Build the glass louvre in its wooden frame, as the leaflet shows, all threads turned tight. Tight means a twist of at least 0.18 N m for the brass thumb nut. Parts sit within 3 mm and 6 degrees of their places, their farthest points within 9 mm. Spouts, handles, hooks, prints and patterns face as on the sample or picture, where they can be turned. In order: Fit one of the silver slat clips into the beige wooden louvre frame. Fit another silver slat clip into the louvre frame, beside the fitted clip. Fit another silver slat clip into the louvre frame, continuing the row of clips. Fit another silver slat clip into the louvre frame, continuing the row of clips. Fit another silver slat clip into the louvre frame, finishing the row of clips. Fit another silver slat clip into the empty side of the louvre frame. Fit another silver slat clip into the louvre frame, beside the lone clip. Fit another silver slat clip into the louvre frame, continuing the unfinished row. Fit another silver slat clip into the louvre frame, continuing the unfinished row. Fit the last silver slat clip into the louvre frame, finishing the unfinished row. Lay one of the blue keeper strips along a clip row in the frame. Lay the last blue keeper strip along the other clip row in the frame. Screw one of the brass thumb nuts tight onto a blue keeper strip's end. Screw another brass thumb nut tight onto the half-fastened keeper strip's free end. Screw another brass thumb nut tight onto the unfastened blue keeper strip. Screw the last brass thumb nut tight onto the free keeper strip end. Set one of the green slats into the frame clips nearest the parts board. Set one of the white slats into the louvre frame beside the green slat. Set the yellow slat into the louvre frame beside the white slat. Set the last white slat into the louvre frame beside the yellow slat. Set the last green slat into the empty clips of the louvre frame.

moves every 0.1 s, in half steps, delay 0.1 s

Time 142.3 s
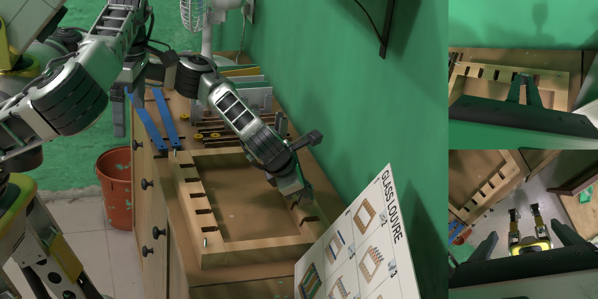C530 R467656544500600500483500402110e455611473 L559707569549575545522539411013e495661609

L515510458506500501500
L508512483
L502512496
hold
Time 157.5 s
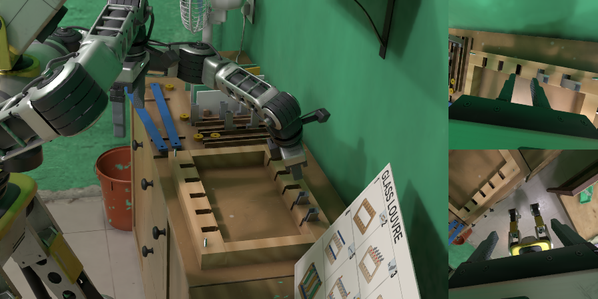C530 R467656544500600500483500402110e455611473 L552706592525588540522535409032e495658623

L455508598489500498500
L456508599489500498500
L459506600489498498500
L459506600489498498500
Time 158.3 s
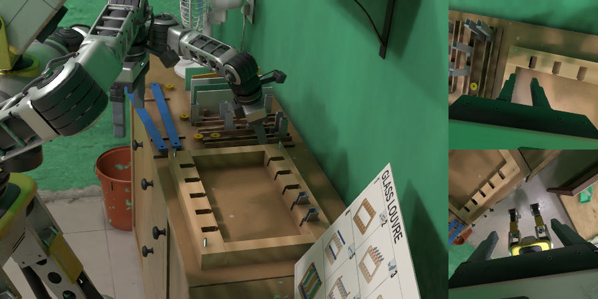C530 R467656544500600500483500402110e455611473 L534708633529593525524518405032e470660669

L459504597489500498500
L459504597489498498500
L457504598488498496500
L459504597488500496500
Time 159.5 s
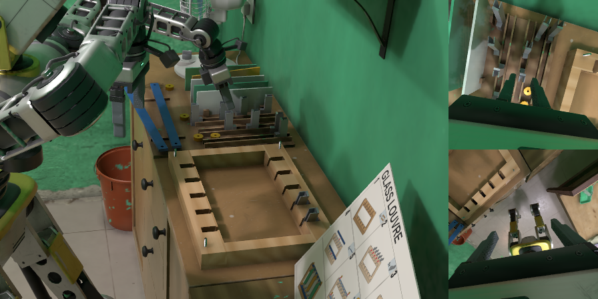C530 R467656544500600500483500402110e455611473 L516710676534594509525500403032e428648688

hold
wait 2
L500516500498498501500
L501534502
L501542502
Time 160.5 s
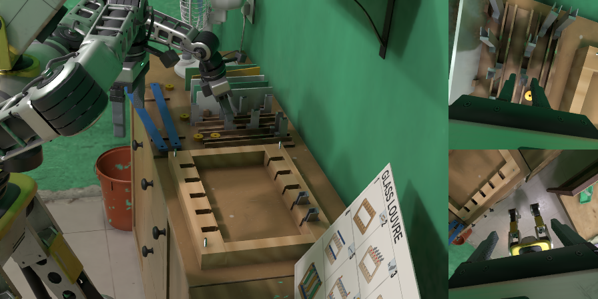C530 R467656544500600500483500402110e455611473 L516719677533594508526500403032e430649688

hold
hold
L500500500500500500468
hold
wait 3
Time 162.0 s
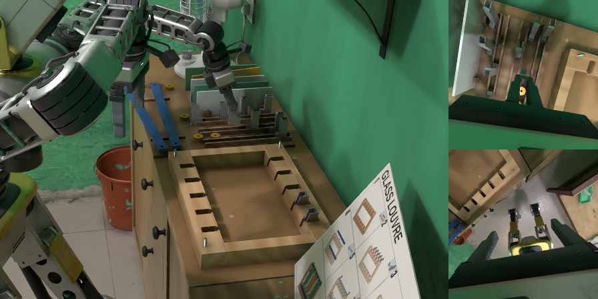C530 R467656544500600500483500402110e455611473 L519709670532594512526504403013e432650688

L547500401514500503500
L548500398515502504500e606524460
L548500398515502504500e605518449
L549498400514500503500e601518439
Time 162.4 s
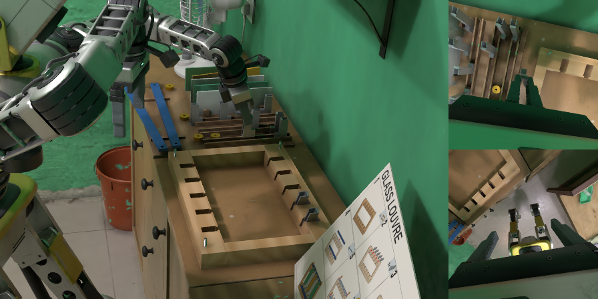C530 R467656544500600500483500402110e455611473 L529708649529593522525515404013e452656682

L544504401514500503500e598522427
L546500400514500503500
L545500398514502503500
L546500400514502503500
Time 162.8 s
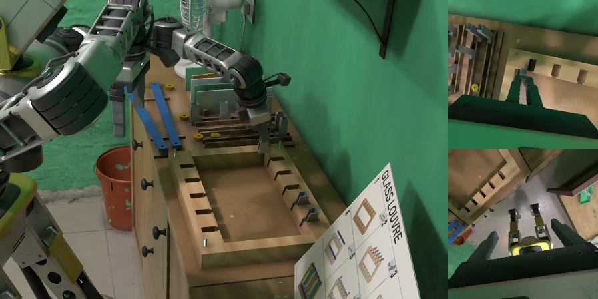C530 R467656544500600500483500402110e455611473 L539708627527591531525525406013e473660666

L546500400514500503500
L546500400514500503500
L546500400515502504500
L543500406514502503500
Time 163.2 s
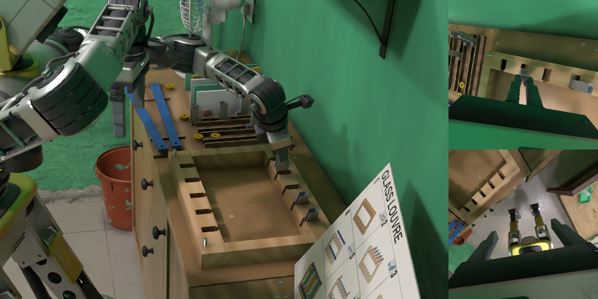C530 R467656544500600500483500402110e455611473 L548709606524588541524535410013e489662644

L532502428510502501500
L520506455506502501500
L511508481
L504508495500500500500
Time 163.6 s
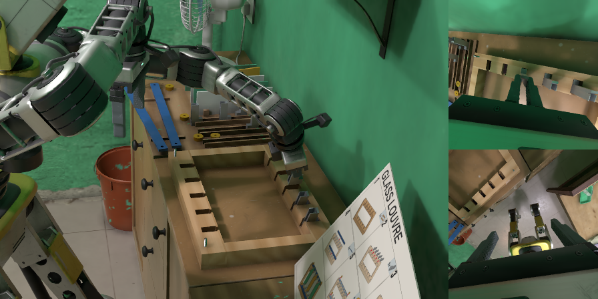C530 R467656544500600500483500402110e455611473 L554709593523586546522542412013e494661623

hold
hold
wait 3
L499504503
L499508503
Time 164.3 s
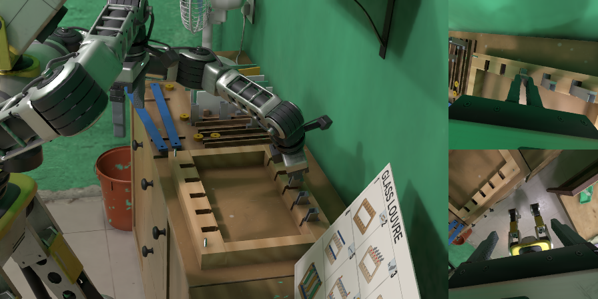C530 R467656544500600500483500402110e455611473 L555710593523585546522542412013e495661622

L499510506
L499510506
L498510504
L499510503
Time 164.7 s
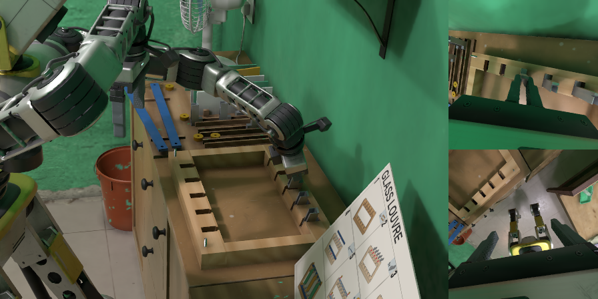C530 R467656544500600500483500402110e455611473 L554712594523585546522542412013e494662623

L501510504
L499512506
L498512504
L499510506
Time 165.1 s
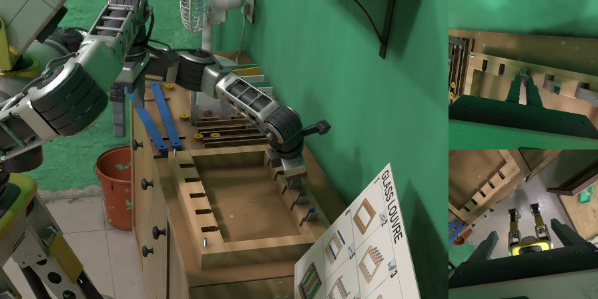C530 R467656544500600500483500402110e455611473 L554714595523586546522542412013e494663623

L499508506
L499510506
L498510504
L498512504
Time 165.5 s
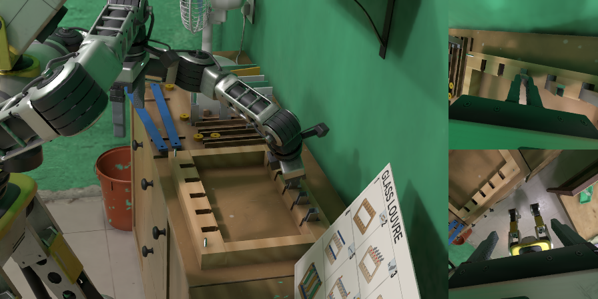C530 R467656544500600500483500402110e455611473 L554716596523585546522542412013e494664624

L498510504
L501510504
L499508503
hold
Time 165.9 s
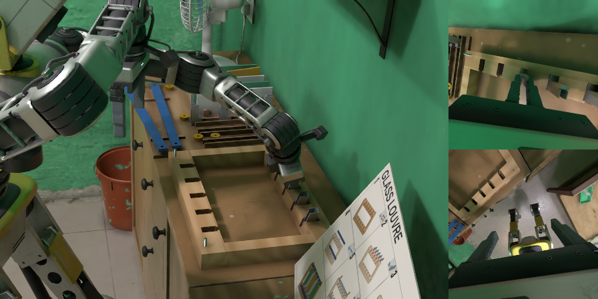C530 R467656544500600500483500402110e455611473 L554719597523585546522542412013e493665625

L499506503
hold
hold
L500500500500500500500
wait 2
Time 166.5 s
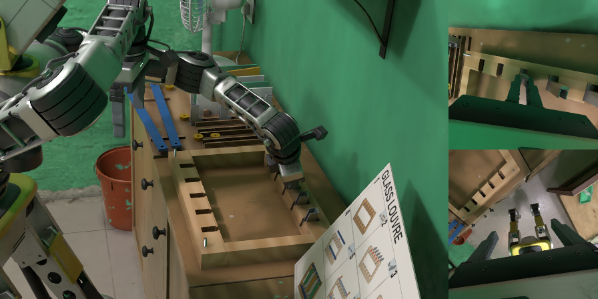C530 R467656544500600500483500402110e455611473 L554719596524585546522542412013e493665625

hold
L500500500500500500510
hold
hold
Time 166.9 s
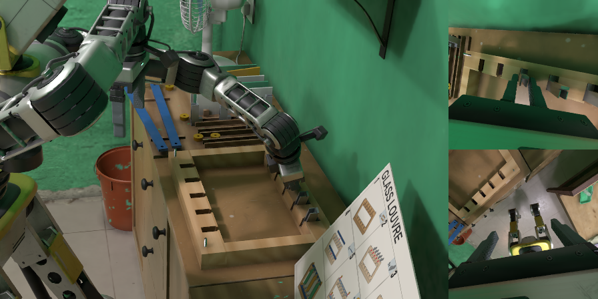C530 R467656544500600500483500402110e455611473 L554719596524585546522541412023e493665625

hold
L502496499
L501486494
L501466490
L496438486498500501500
L484426501496500501500
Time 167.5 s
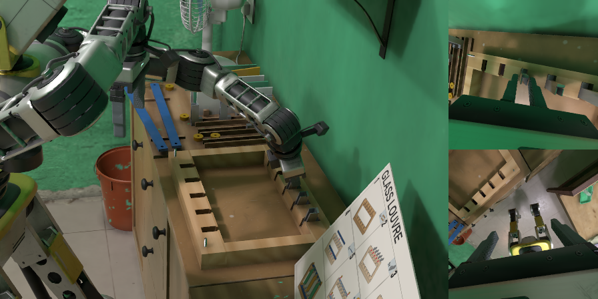C530 R467656544500600500483500402110e455611473 L554714595524586546522541412023e494664625

L465448541492500498500
L447482576489498498509
L439502592489498498500
L438508594489500498500
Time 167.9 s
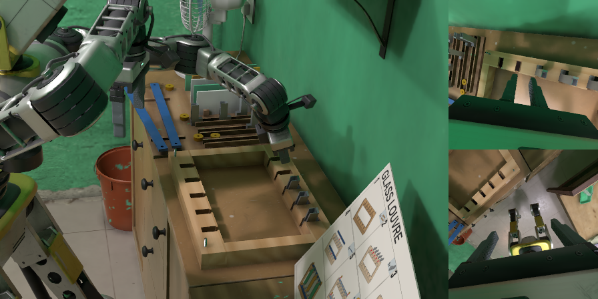C530 R467656544500600500483500402110e455611473 L545705605525588541523535409032e491660638

L438508594489500498500
L438510594487500499500
L438510594489500498500
L439508592489498498500
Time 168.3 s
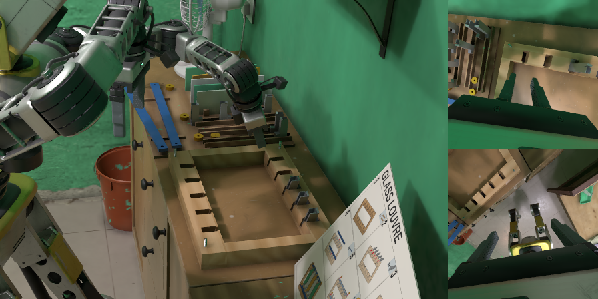C530 R467656544500600500483500402110e455611473 L532706625527591533523527407032e477661662

L439506592489498498500
L439506592489500498500
L440508593489500498500
L440508593489500498500
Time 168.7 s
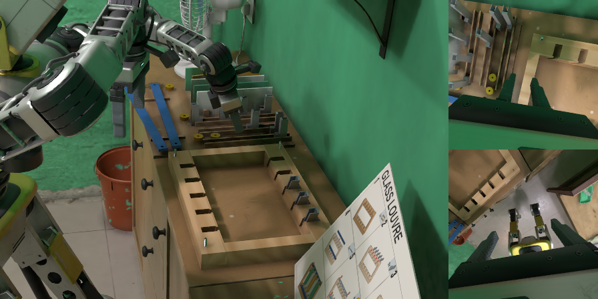C530 R467656544500600500483500402110e455611473 L519708644529592525524519405032e456657680

L440506593489500498500
L439506592489500498500
L439506592489498498500
L441506592489498498500e389470502
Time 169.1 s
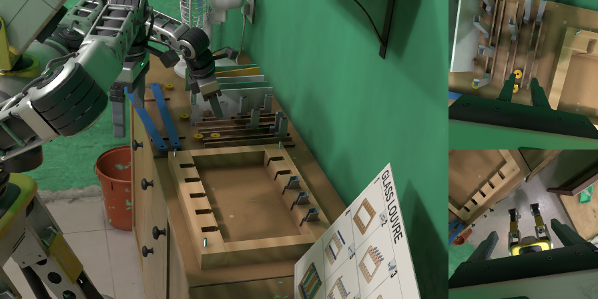C530 R467656544500600500483500402110e455611473 L507709664531593518524510404032e430649688

L441506592489500498500e399474493
L446504582489500498500e416480489
L459504561492500498500
L477502537
